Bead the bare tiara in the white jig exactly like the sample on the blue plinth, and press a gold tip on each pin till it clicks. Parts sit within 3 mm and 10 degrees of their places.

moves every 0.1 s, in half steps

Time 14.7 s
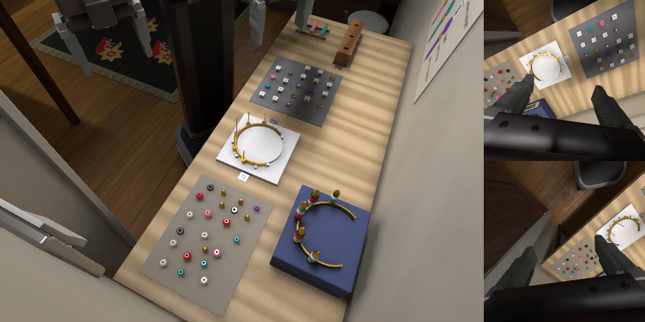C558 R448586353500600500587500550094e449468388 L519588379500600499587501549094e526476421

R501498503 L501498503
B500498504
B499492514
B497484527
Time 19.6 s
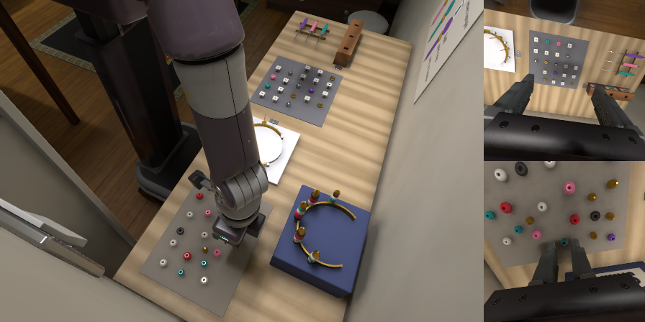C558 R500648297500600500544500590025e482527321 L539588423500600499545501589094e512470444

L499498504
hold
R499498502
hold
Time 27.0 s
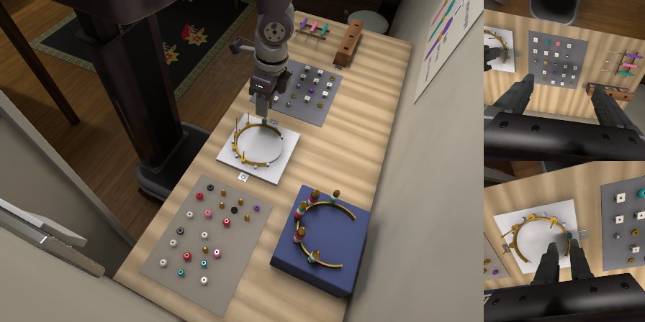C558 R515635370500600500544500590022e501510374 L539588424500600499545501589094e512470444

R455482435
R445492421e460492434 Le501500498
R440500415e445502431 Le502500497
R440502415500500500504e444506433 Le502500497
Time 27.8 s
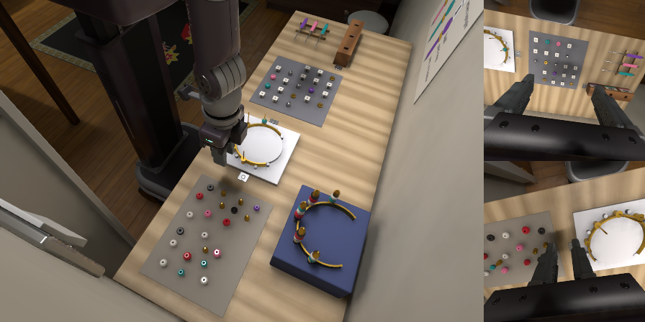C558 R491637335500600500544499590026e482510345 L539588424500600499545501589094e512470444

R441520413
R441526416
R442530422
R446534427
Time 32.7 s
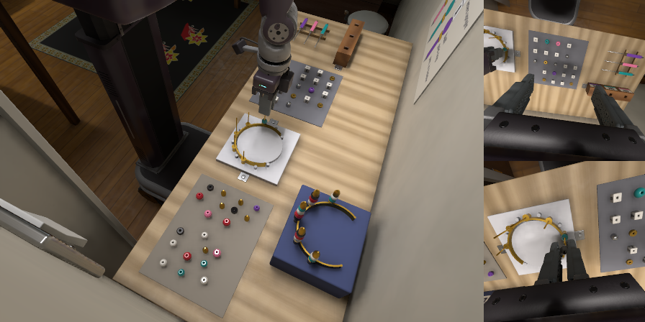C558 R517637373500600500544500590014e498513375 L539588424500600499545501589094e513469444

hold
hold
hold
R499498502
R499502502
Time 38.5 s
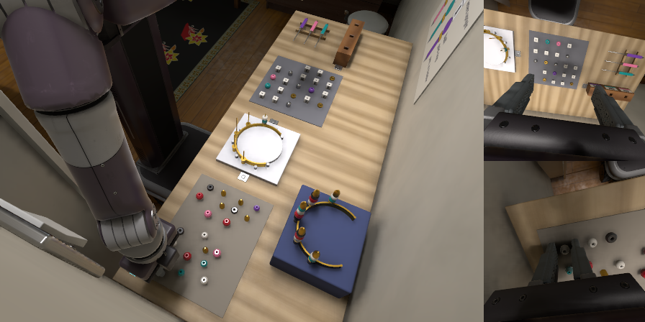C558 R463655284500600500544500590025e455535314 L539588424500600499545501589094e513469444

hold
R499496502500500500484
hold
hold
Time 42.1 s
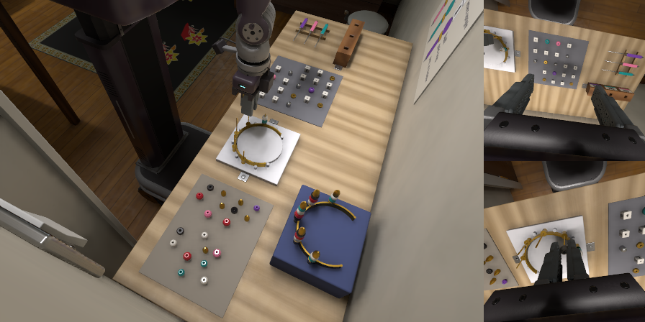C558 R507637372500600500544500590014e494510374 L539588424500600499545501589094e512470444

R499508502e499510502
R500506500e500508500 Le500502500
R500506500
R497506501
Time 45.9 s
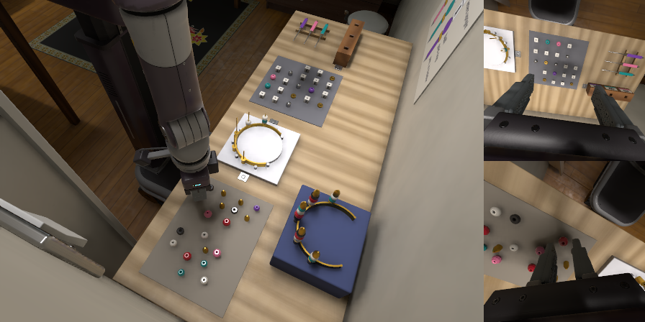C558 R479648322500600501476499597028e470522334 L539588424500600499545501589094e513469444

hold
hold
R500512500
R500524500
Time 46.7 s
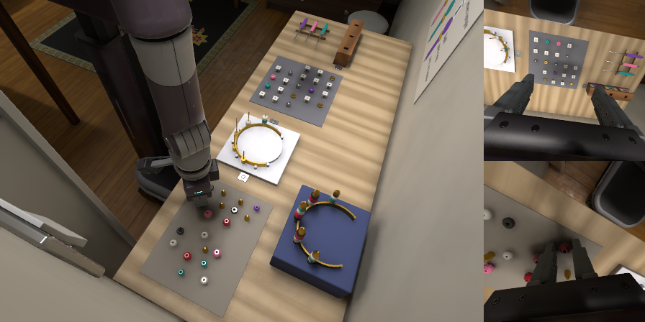C558 R479654321500600500476499597028e471528333 L539588424500600499545501589094e513469444

R499504502
hold
hold
R499498502498500499483
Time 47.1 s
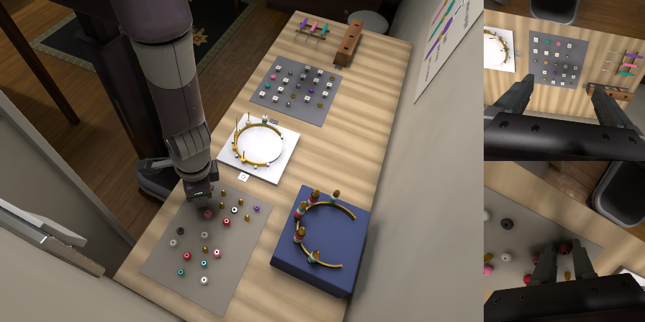C558 R479655321500600500476500597028e471529332 L539588424500600499545501589094e513469444

hold
hold
hold
R499494502
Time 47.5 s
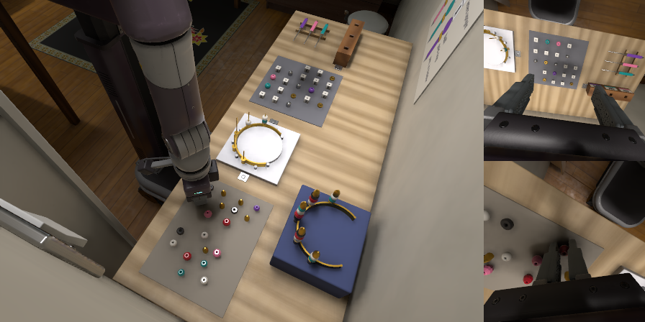C558 R479655321500600500476500597017e471529333 L539588424500600499545501589094e513469444

R501484503
R503472507500500500490
R510464524502502501500
R521460541502506501500
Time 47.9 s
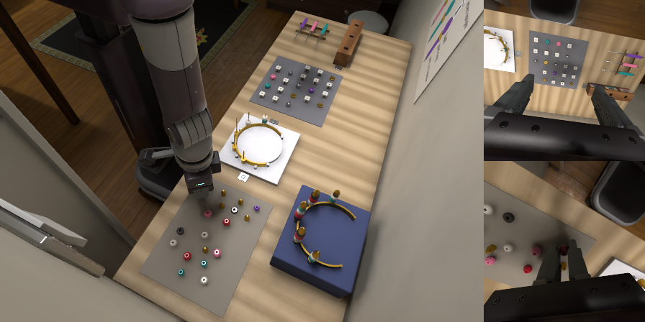C558 R480649324500600500478500597017e471524335 L539588424500600499545500589094e513469444

R531454560500510500500
R539450573500514500500e529456564
R542452580502516501500
R544454584502516501500
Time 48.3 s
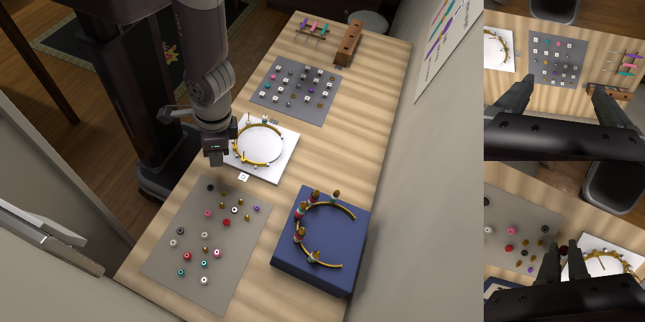C558 R488640337500600499486501599017e477514347 L539588424500600499545500589094e513469443

R545458587500516500500
R543462585501514498500
R545466587503514499500
R545474587503516499500
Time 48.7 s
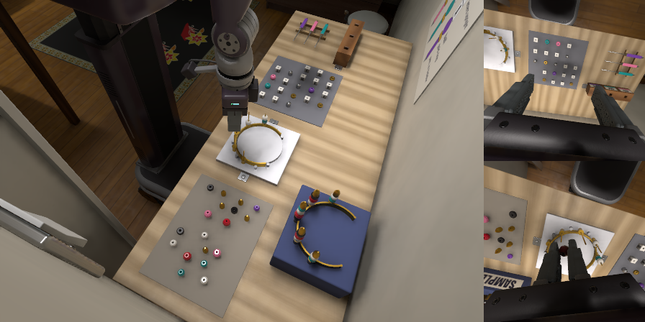C558 R498631356500600499498501600016e483506363 L539588424500600499545500589094e513469443

R544488584503516499500
R539502578503514499500
R528518555503512499500
R514528529503508499500
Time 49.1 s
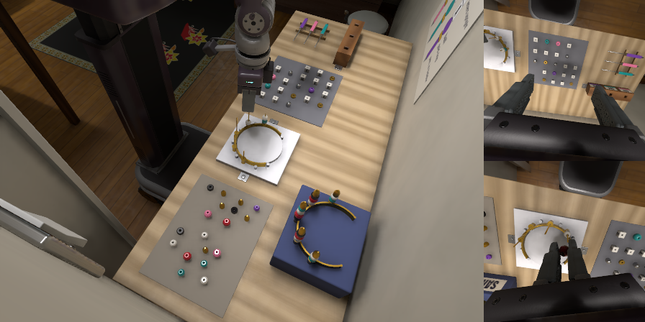C558 R506632371499600499508501600016e488507374 L539588424500600499545501589094e513469443

R505520511501506498500
hold
hold
hold
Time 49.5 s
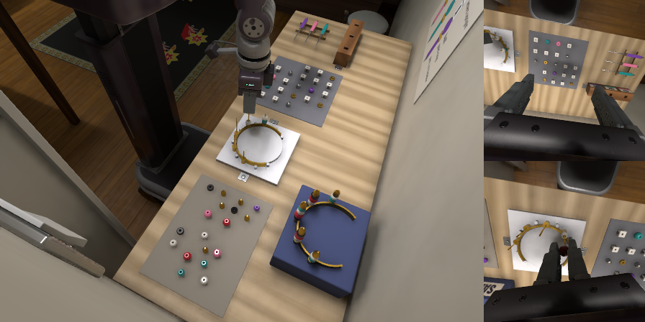C558 R507634372500600500511500599016e490509375 L539588424500600499545501589094e513469444

hold
hold
R497480501
R497456501
R499432502
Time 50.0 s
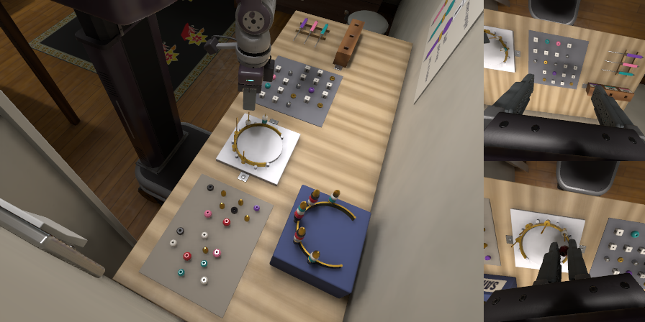C558 R507631372500600500511500599016e488505375 L540588424500600499545501589094e513469443

R497422498e455440505
R490432483e457448495 Le499500502
R478452465
R464474439
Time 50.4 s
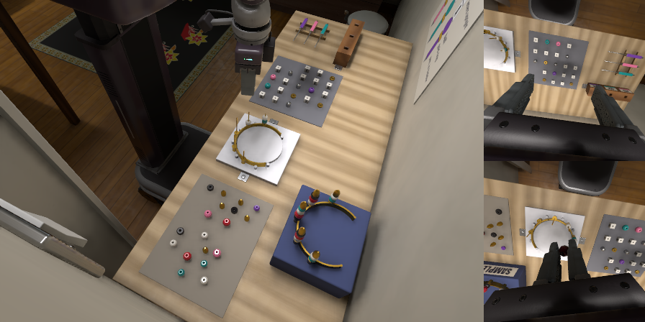C558 R504616369501600500511500599016e479494374 L539588424500600499545501589094e513469444

R455494418
R449512409
R447522411
R449532412
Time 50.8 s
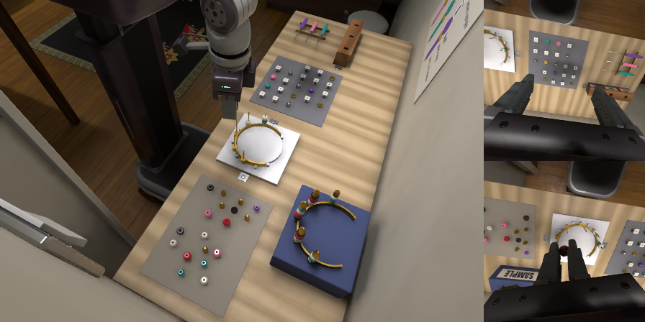C558 R495618350501600501511499599016e474494361 L539588424500600499545501589094e513469444

R450540414
R452550418
R456558423
R458568430
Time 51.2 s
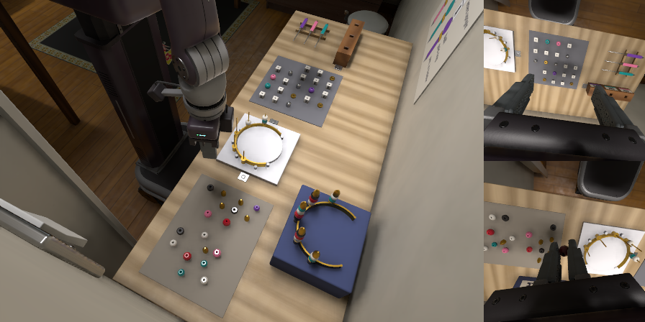C558 R486627334500600501511499599016e471504346 L539588424500600499545501589094e513469444

R461578440
R470584452
R478586465
R486572481
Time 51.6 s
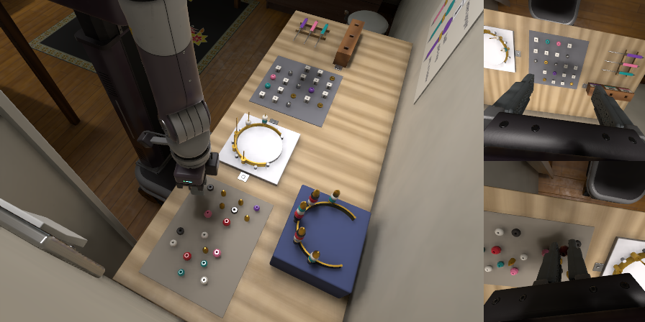C558 R479647321500600501511499599016e470521334 L539588424500600499545501589094e513469444

R495552494e497554493 Le501502498
R498528499
R499512502
R499502502
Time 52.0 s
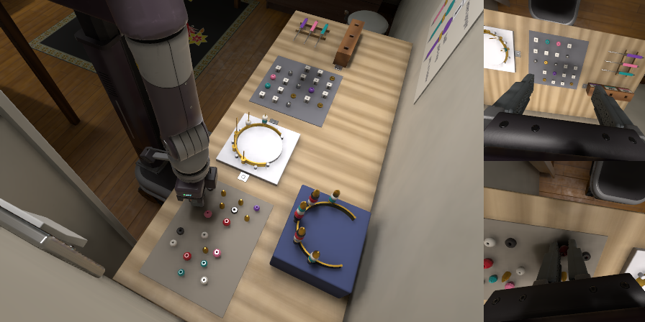C558 R478655320500600500511500599016e469529333 L539588424500600499545501589094e513469444

R499498502500500500510
R499498502500500500505
hold
R499498502500500500507
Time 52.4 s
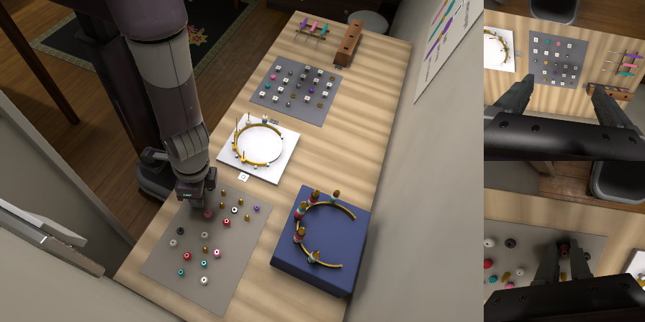C558 R478655320500600500511500599021e469529333 L539588424500600499545501589094e513469444

hold
hold
hold
R499488502
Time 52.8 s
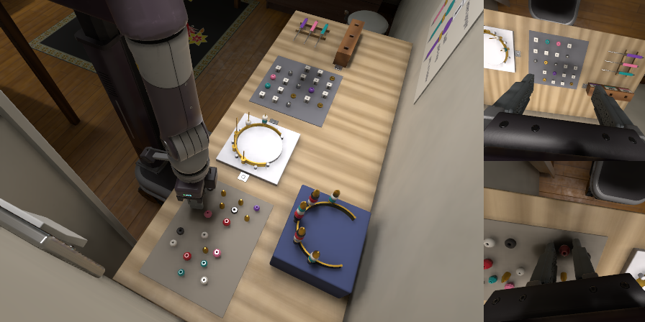C558 R478655320500600500511500599028e469529333 L539588424500600499545501589094e513469444

R499474502
R499464502
R499462502
R501476503
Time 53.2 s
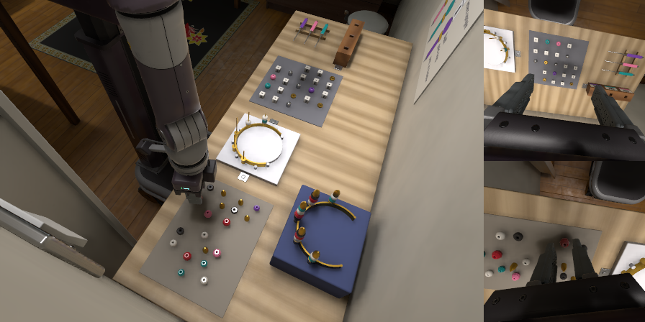C558 R478647320500600500511500599028e469523334 L539588424500600499545501589094e513469444

hold
hold
hold
R499510502
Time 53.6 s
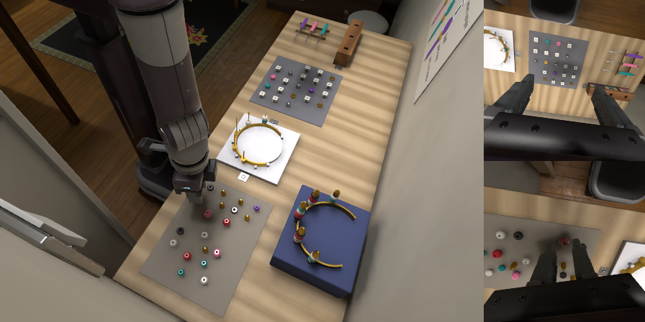C558 R478647320500600500511500599028e469522335 L539588424500600499545501589094e513469444

R499524502
R500530500
R500526500
R499518502
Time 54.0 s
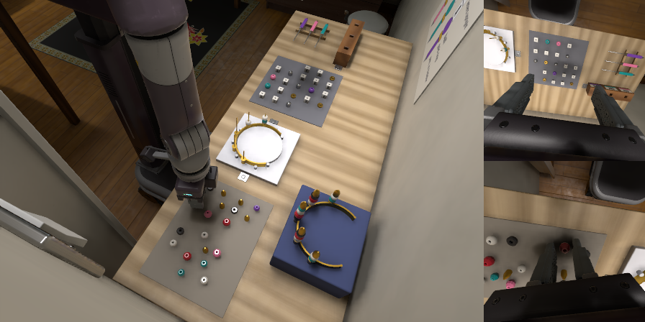C558 R478653320500600500511500599028e469528333 L539588424500600499545501589094e513469444

R498510503
hold
hold
R499498502
R500498500500500500483
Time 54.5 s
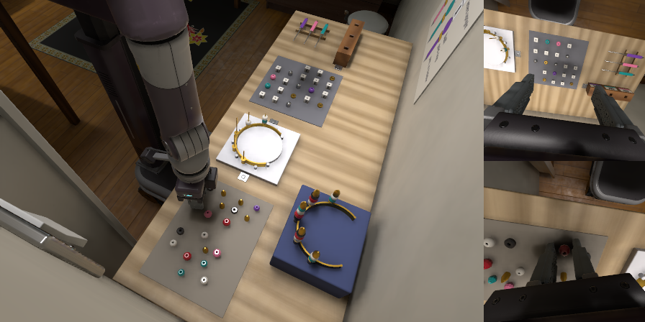C558 R478655320500600500511500599028e470529333 L539588424500600499545501589094e513469444

hold
R499498502
hold
R498490503
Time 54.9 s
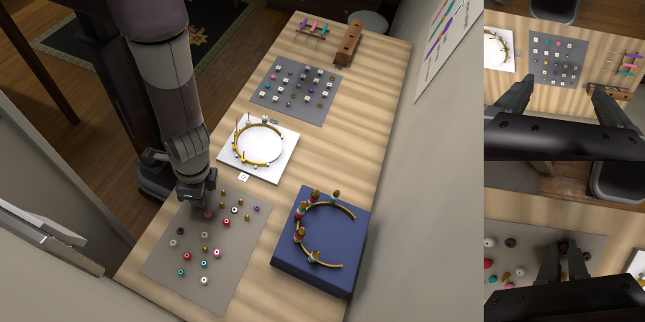C558 R478655320500600500511500599017e470529333 L539588424500600499545501589094e513469444

R499478504500500500493
R507468515
R516462533
R527456553
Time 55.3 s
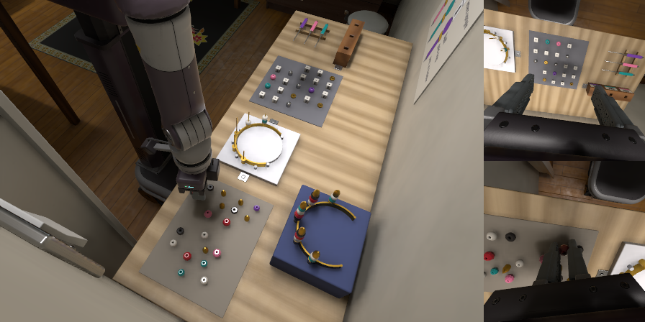C558 R479650322500600500511500599017e471523336 L539588424500600499545500589094e513469444

R537452569
R542452580
R545452587
R545456587
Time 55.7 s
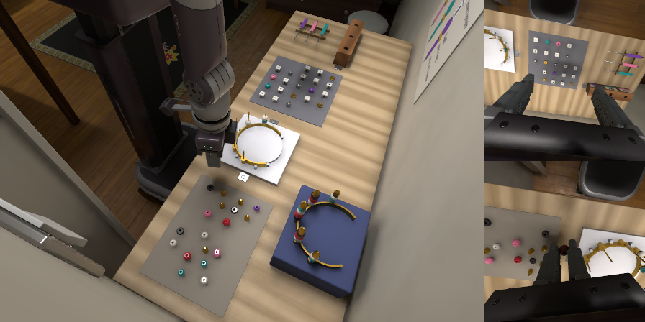C558 R489639339500600499511501599017e478513349 L539588424500600499545500589094e513469444

R546460585
R547464588
R547468591
R545480587e520486567
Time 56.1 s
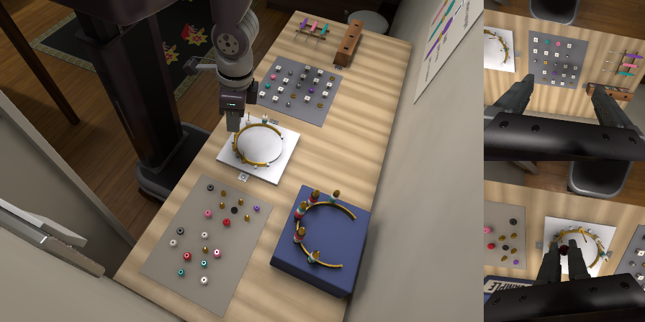C558 R499631358500600499511501599017e484505364 L539588424500600499545500589094e513469444

R544494584e517502563 Le499502502
R537510567
R521524541
R509526518501500498500
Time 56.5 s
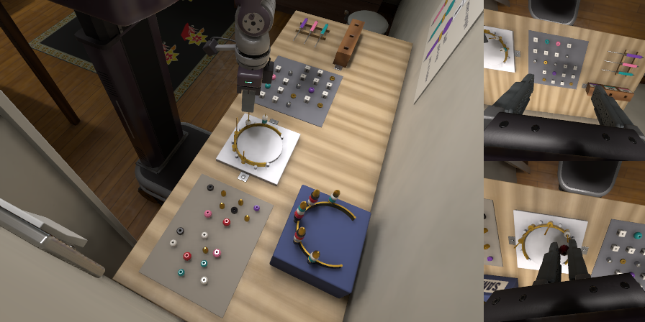C558 R506633372499600500511500599017e488508374 L539588424500600499545501589094e513469444

hold
R498502503
R496498502
hold
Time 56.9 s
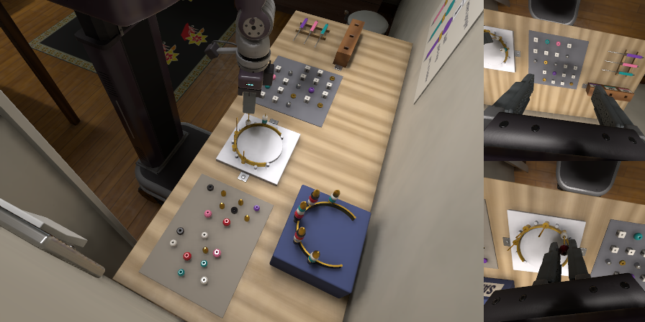C558 R507634372500600500511500599017e489509375 L539588424500600499545501589094e513469444

hold
R500506500
R500512500
R499512502
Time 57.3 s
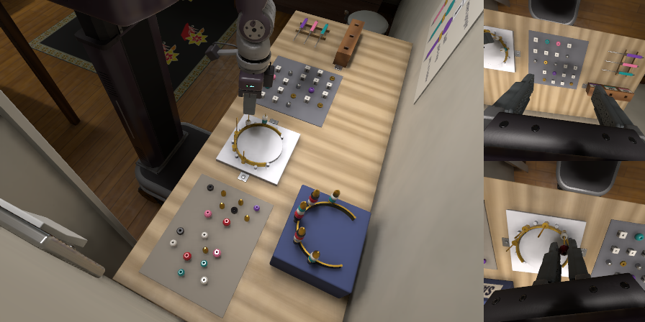C558 R507636372500600500511500599017e489511375 L539588424500600499545501589094e513469444

R497510501
R498508499
R500506500
R499506502
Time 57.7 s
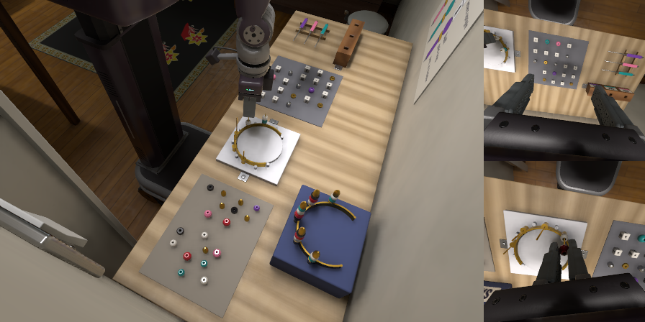C558 R507638372500600500511500599017e490513375 L539588424500600499545501589094e513469444

R497506501
hold
hold
hold
hold
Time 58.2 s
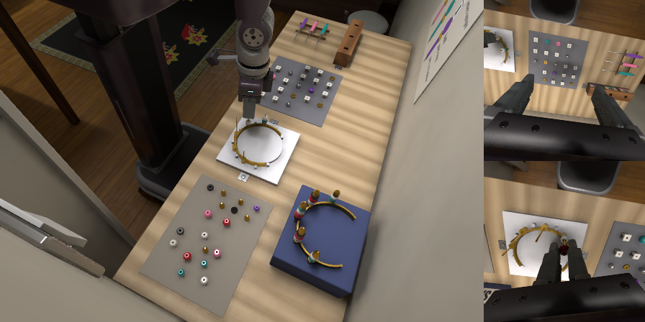C558 R507639372500600500511500599017e490514375 L539588424500600499545501589094e513469444

R499512502
R499524502
R499528502
R500526500500500500510
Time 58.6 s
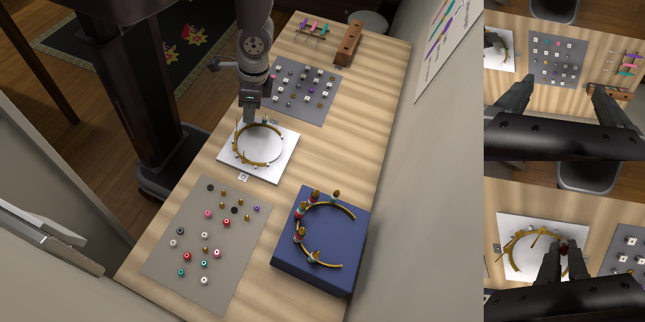C558 R507644372499600500511500599017e492518375 L539588424500600499545501589094e513469444

R497514501500500500508
R497502501
hold
R497496501
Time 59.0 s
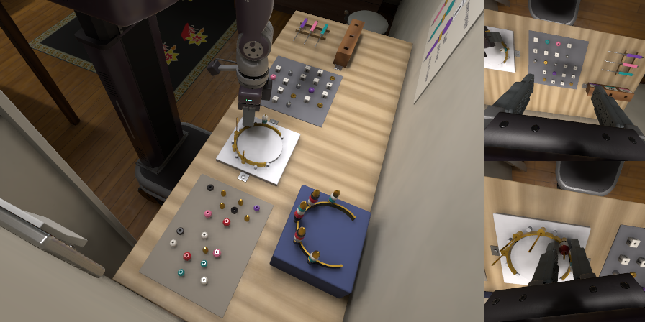C558 R507645372499600500511500599025e493520374 L539588424500600499545501589094e513469444

R499478502
R500456500
R500438500
R497432498
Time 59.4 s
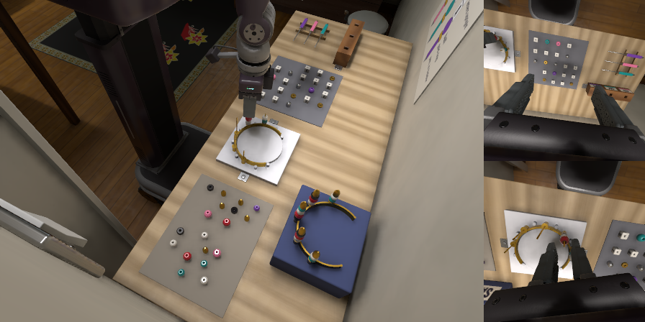C558 R507635372500600500511500599025e490512375 L539588424500600499545501589094e513469444

R492448490
R487470477
R473492450
R462506425500500500503
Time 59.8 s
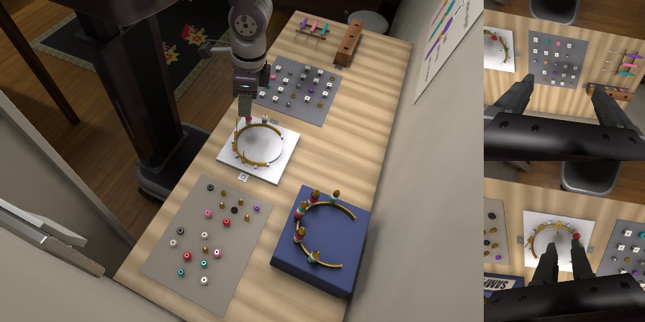C558 R503630364500600500511500599025e486505371 L539588424500600499545501589094e513469444

R452516411
R448524406
R450530407e469532428 Le501500498
R451536408e467538431 Le502500497
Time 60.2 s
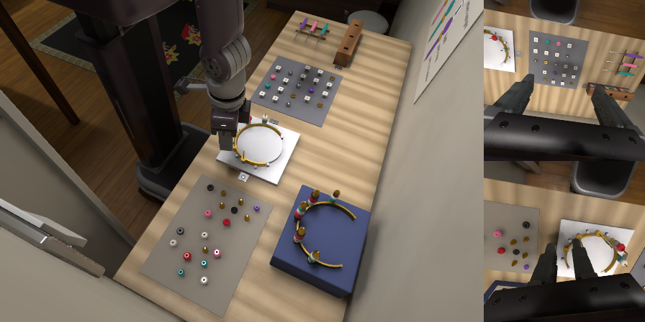C558 R493636344500600501511499599028e481510355 L539588424500600499545501589094e513469444

R453544412e469546432 Le502500497
R458548420
R468544441
R477534463
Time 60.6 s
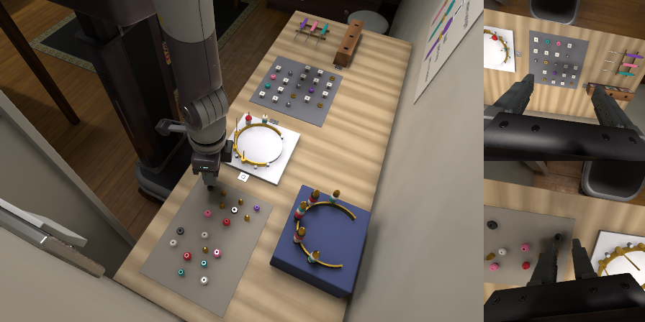C558 R485646329500600501511499599028e475520341 L539588423500600499545501589094e513469444

R488518482
R496504495
hold
hold
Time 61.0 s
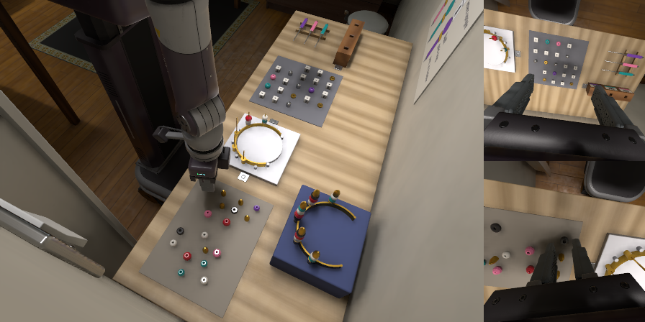C558 R484648328500600500511500599028e474522339 L539588424500600499545501589094e513469444

R499510502
R499524502
R499528502
R499524502
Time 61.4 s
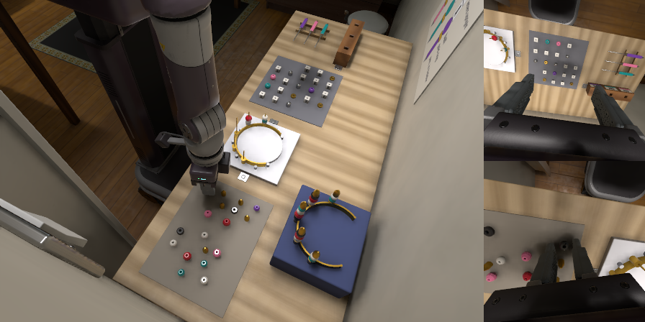C558 R484653328500600500511500599028e475526339 L539588424500600499545501589094e513469444

R499516502
R498508503
R499502502
hold
hold
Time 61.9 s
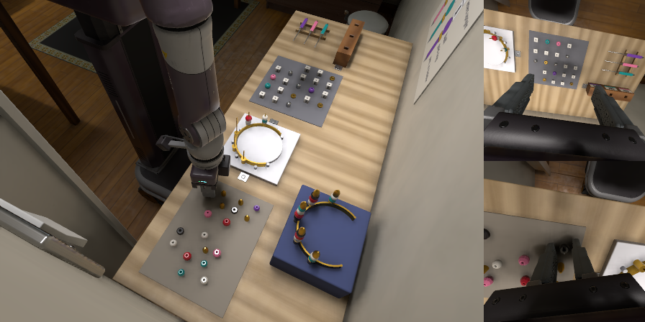C558 R484655328500600500511500599028e475529338 L539588424500600499545501589094e513469444

R499498502500500500482
hold
hold
hold
R499496502
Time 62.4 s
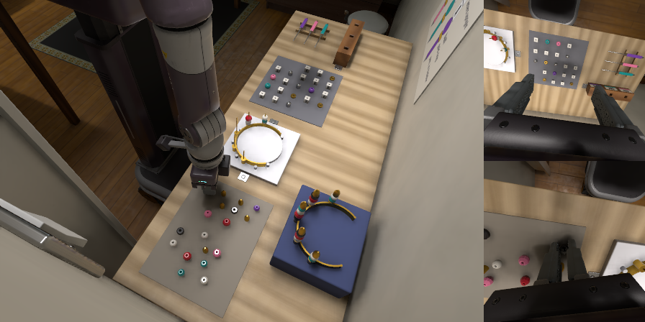C558 R484655328500600500511500599015e475529338 L539588424500600499545501589094e513469444

R499482502500500500494
R502464508
R512450528
R524442550
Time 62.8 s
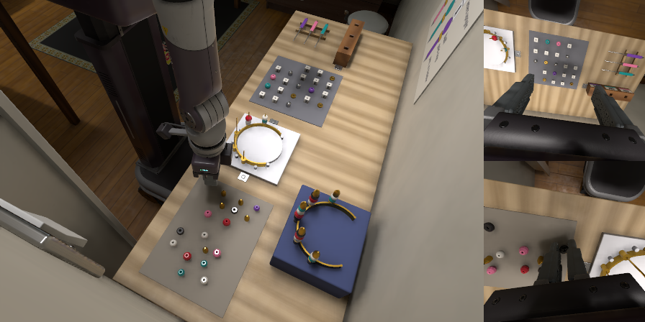C558 R486647331500600499511501599015e475522341 L539588424500600499545500589094e513469444

R533440569
R538442579
R540448586
R544454588
